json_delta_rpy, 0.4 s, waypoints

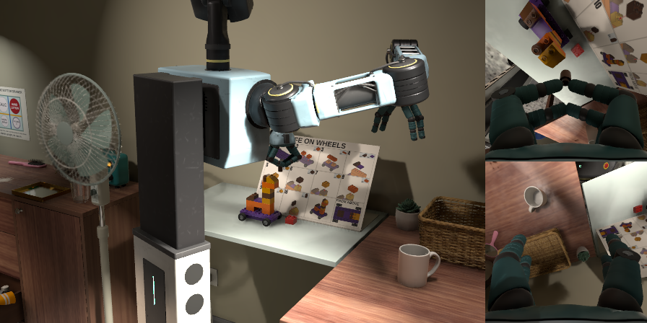R 491 -256 388, 0 0 -100, 0 100 0, 112, tips 19 -66 131, 19 66 131, -19 66 131, -19 -66 131. L 426 140 201, -3 -11 -99, 93 -37 1, 5, tips 19 10 109, 19 -12 109, -19 -6 107, -19 6 107. Base. Camera -842 -1188 721, 61 75 -26, 77 -64 0

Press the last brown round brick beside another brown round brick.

{"right": {"position": {"x": -0.1, "y": 0.4, "z": 0.2}, "rotation": {"roll": -0.1, "pitch": -0.1, "yaw": 0.0}}, "left": {"position": {"x": -15.8, "y": 50.6, "z": 0.0}, "rotation": {"roll": 0.7, "pitch": 0.7, "yaw": -4.8}, "grip": 0.00, "thumb": {"thumb_x": 0.0, "thumb_y": -5.7, "thumb_z": -3.9}, "index": {"index_x": 0.0, "index_y": 9.1, "index_z": -6.2}, "middle": {"middle_x": 0.0, "middle_y": 4.8, "middle_z": -3.6}, "ring": {"ring_x": 0.0, "ring_y": -4.8, "ring_z": -3.5}}, "base": {"forward": 0.2, "left": 0.0, "turn_left": 0.0}}
